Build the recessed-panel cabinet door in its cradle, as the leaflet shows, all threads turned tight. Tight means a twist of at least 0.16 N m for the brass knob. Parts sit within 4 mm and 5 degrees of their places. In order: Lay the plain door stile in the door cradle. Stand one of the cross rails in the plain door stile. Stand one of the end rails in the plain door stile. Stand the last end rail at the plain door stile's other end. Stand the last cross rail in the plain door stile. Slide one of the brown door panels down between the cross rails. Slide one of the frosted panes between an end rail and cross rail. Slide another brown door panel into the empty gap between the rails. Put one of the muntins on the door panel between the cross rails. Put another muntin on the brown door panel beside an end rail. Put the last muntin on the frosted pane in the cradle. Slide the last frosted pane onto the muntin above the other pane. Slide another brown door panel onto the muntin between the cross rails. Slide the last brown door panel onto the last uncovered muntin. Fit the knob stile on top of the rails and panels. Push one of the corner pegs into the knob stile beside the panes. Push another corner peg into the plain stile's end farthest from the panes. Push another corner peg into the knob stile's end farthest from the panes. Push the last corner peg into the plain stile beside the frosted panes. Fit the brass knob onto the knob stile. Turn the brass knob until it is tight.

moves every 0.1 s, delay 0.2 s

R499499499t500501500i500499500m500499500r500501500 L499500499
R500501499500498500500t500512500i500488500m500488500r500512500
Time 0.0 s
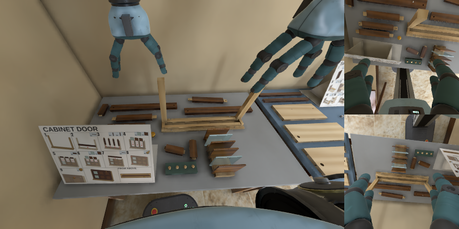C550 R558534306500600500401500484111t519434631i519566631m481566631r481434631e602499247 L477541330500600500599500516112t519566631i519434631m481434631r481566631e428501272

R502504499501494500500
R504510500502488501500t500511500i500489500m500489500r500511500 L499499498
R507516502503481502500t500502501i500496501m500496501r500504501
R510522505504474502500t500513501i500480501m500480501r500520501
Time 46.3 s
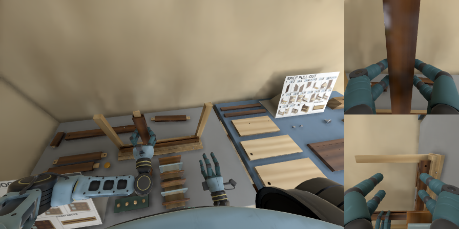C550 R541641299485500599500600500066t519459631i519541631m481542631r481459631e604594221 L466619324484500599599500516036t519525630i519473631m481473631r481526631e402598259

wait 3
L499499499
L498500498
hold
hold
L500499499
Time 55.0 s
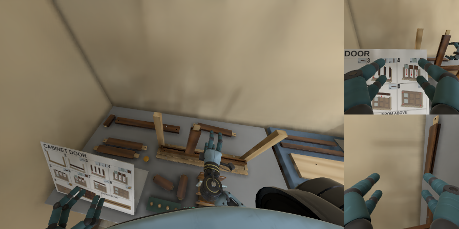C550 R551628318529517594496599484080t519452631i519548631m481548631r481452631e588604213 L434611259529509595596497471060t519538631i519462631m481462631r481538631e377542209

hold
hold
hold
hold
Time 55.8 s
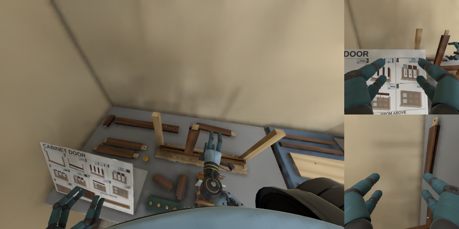C550 R550628319529517594495599484080t519452631i519548631m481548631r481452631e587604214 L433611259529509595596498471060t519538631i519462631m481462631r481538631e375542210

R513520530484503504500
R520525539478505506500
R525527544472505508500
R527526547468504510500
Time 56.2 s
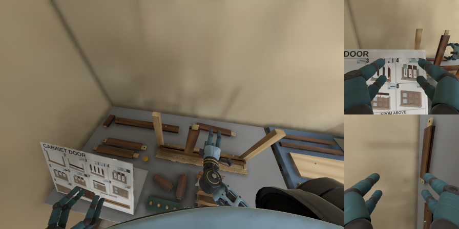C550 R552633325531526591493596475080t519452631i519548631m481548631r481452631e584607217 L433611259529509595596498471060t519538631i519462631m481462631r481538631e376542210

R526524546466503511500
R523520544465501512500
R520517541465501512500
R518512539465500512500
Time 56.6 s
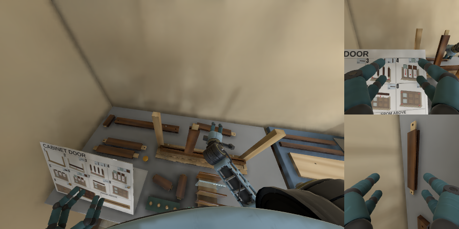C550 R561643340532558575482581445080t519452631i519548631m481548631r481452631e580614232 L433611259529509595596498471060t519538631i519462631m481462631r481538631e376542209

R516509536465499513500
R515506532466498514500
R515504529468497515500
R514505524471497514500
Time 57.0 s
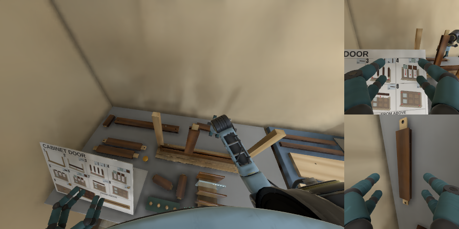C550 R567649353523587544473549418080t519452631i519548631m481548631r481452631e579615257 L433611259529509595596498471060t519538631i519462631m481462631r481538631e376542209

R512507519476497513500
R509511512482498510500e500477539
R507513507488498507500e502482526
R505513502493499504500e503489514
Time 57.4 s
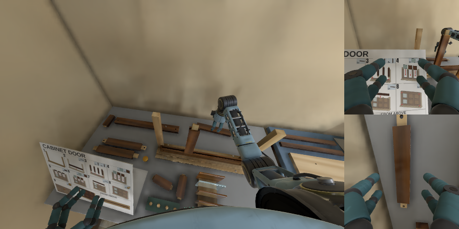C550 R571652361507599511471512405080t519452631i519548631m481548631r481452631e577608280 L433611259529509595596498471060t519538631i519462631m481462631r481538631e375542209

R503511500
hold
hold
hold
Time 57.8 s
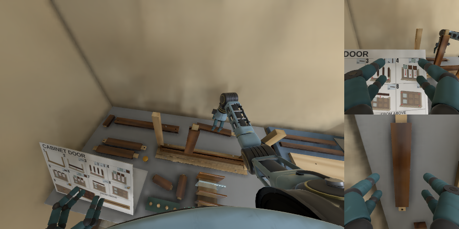C550 R573656363500600499472499404080t519452631i519548631m481548631r481452631e577603287 L433611259529509595596498471060t519538631i519462631m481462631r481538631e375542209

hold
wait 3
R500500498
hold
hold
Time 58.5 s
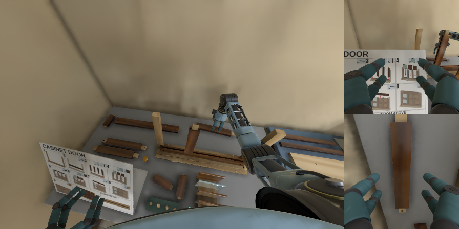C550 R573657363500600500472500404080t519452631i519548631m481548631r481452631e577603286 L433611259529509595596498471060t519538631i519462631m481462631r481538631e375542209

hold
R501502499t500505500i500495500m500494500r500506500
R501506499
R500513499t500505500i500495500r500506500
R500519500501500500500t500505500i500495500m500494500r500506500
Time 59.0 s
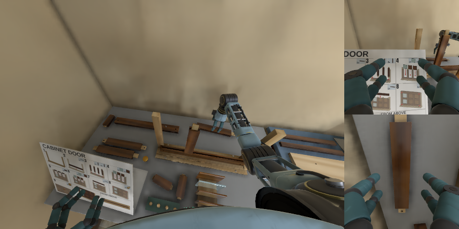C550 R573657362500600500472500404076t519454631i519546631m481546631r481454631e577603286 L433611259529509595596498471060t519538631i519462631m481462631r481538631e376542209

R500525500t500505500i500495500m500495500r500506500
R500528500t500505500i500495500m500495500r500505500
R500526499t500505500i500495500m500495500r500505500
R500520499t500505500i500495500m500495500r500505500
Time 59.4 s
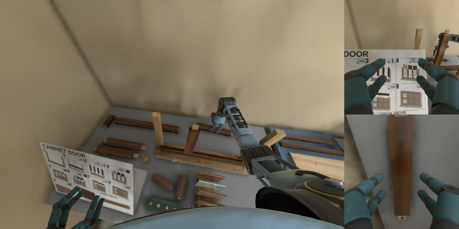C550 R573664362500600500472500404064t519460631i519541631m481540631r481461631e577604286 L433611259529509595596498471060t519538631i519462631m481462631r481538631e376542209

R500513499t500505500i500495500m500495500r500505500
R500507499t500505500i500495500m500495500r500505500
Rt500505500i500495500m500495500r500505500
Rt500505500i500495500m500495500r500505500
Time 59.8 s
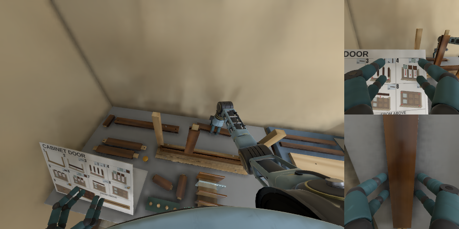C550 R573671362500600500472500404053t519466631i519535631m481535631r481466631e575604287 L433611259529509595596498471060t519538631i519462631m481462631r481538631e376542209

R501500499t500505500i500495500m500495500r500505500
Rt500505500i500495500m500495500r500505500
Rt499500500i500495500m500500501r500501500
Rt500505498i500491498m500491498r500508498
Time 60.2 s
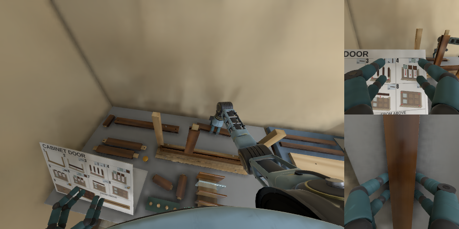C550 R573672362500600500472500404042t519471631i519530631m481530631r481471631e575604287 L433611259529509595596498471060t519538631i519462631m481462631r481538631e376542209

Rt500517495i500475492m500474492r500525492
R500498500t500527490i500462483m500460482r500539483
R500492500t500529488i500459479m500458479r500541479
R500486499i500459480
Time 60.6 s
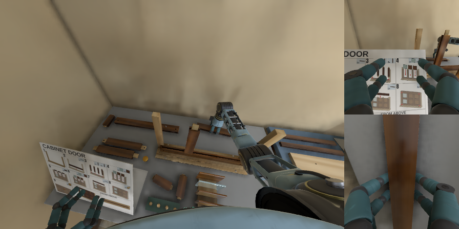C550 R573672362500600500472500404038t519473630i519528631m481528631r481473631e575604287 L433611259529509595596498471060t519538631i519462631m481462631r481538631e375542209

R501478497502499497500t500527489
R502471495504497494500
R502467491507493488500
R502467486511490483500e514512472
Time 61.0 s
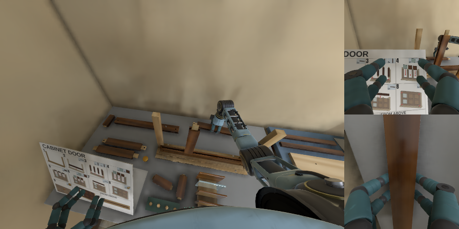C550 R573667362502600501472502404037t519474630i519527631m481528631r481474631e576604286 L433611259529509595596498471060t519538631i519462631m481462631r481538631e375542209

R502471481514487478500e518513464
R503474476517485475500e522511458
R503476472519483473500
R502476470520483472500
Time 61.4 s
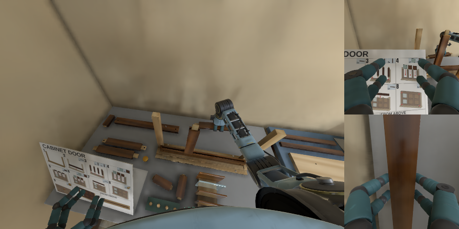C550 R574656358521596516486519403037t519474630i519527631m481528631r481474631e581608277 L433611259529509595596498471060t519538631i519462631m481462631r481538631e375542209

R502475468520482472500
R501475466520482472500
R501475464520482472500
R500476463519482472500e530483466
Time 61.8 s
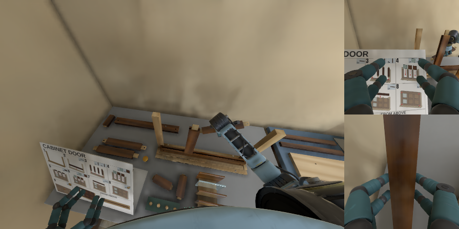C550 R576647349544578544515542410037t519474630i519527631m481528631r481474631e591609262 L433611259529509595596498471060t519538631i519462631m481462631r481538631e375543209

R498476463518482471500
R497475462518483470500
R497474462518483470500
R496473460518483470500
